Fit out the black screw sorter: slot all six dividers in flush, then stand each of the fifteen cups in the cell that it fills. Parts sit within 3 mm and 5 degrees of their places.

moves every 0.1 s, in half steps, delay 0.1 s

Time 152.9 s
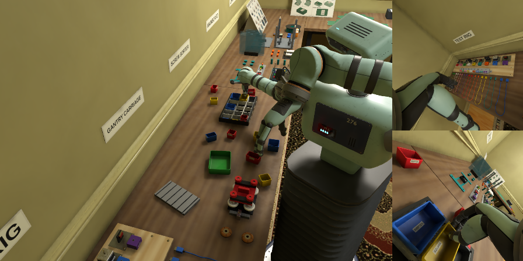C536 R569737658502600499527501596003t512530604i520546605m505545605e600688572 L546619394501600500575500566081t513510603i518411604m503410605e631584376

R502502501t501497501i500510501m500512500
R502492501i500508501m500509500
R500478500i499506501m500504500
R499460496i499500500m500498500
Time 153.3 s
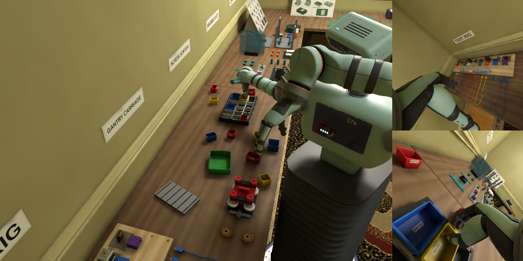C536 R569736659502600498527501596019t512525604i520556605m505557605e600687572 L546619395501600500575500566081t513510603i518411604m503410605e631584376

R497446489499496502500i500497500m500496500
R482450468499490502500i500496500
R465462442500482500500e526516483
R452476421500476500500
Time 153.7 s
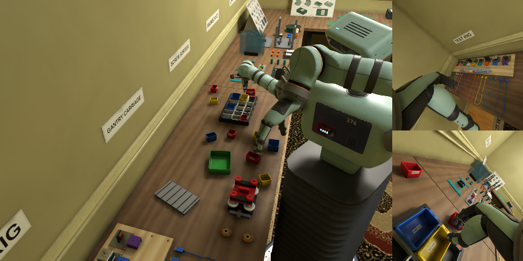C536 R567726655501600498524501597017t513525605i520555605m505555605e603688572 L546619395501600500575500566081t513510603i518411604m503410605e631584376

R445488411499474502500
R439494403498470501500
R434494397498468499500
R433494395498468501500
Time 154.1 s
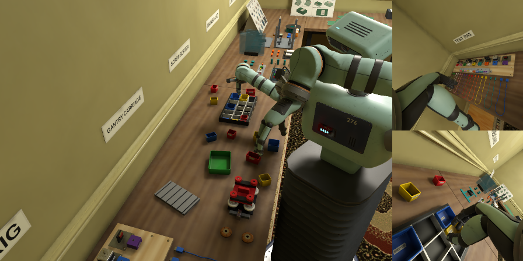C536 R555722637501600499504501600016t513525605i520554605m505554605e608695565 L546619395501600500575500566081t513510603i518411604m503410605e631584376

R435494395498468501500
R433494401498470501500
R432494407498470501500e480516490
R425494409498470501500
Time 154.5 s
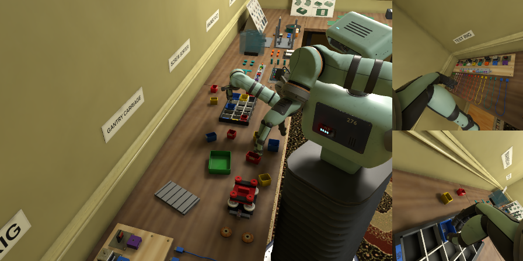C536 R540720614501600499480501598016t513525605i520553605m505554605e607701559 L546619394501600500575500566081t513510603i518411604m503410605e631584376

R416494409498468501500
R414494410499468502500
R413492412499468502500
R417492413499468502500
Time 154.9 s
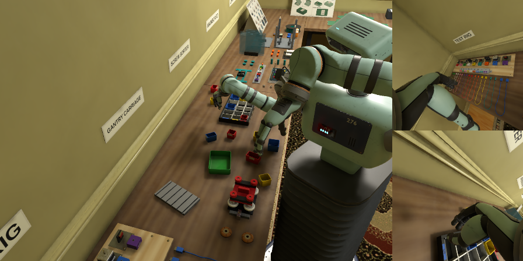C536 R521718594501600500458501591016t513525605i520553605m505554605e598705557 L546619395501600500575500566081t513510603i518411604m503410605e631584376

R422492417499470502500
R425492415498470501500e439502495
R425492409498470501500e435500493
R436492400500468500500e440502484
